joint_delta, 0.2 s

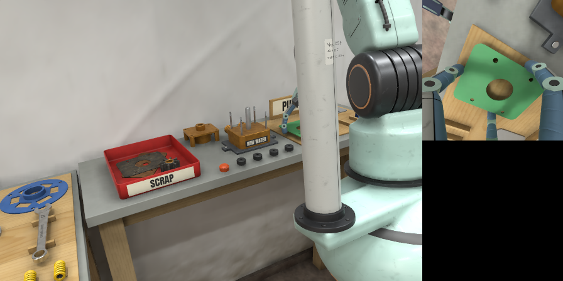R joints 21 25 120 6 28 -25, 371 -147 17, -1 1 -100, 100 -1 -1, 117, tips 0 -61 148, 61 32 148, -62 33 148. Torso joints 280. Base. Camera -411 515 408, 86 -35 -38, -41 -91 -9

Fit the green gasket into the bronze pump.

R500499500500501500485t500506500i486495502m514494502 B500500500
